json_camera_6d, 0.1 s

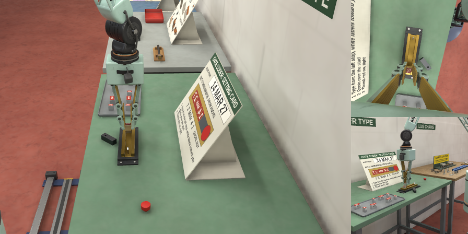R -169 17 1306, -3 86 51, -100 2 -9, 19. Camera 758, 2 -86 -51
{"arm": {"position": [-0.169, 0.017, 1.306], "rotation": [0.089, 0.507, -0.857, -0.996, 0.021, -0.090], "gripper": 0.019}}

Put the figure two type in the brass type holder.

{"arm": {"position": [-0.169, 0.022, 1.309], "rotation": [0.089, 0.508, -0.857, -0.996, 0.022, -0.090], "gripper": 0.013}}
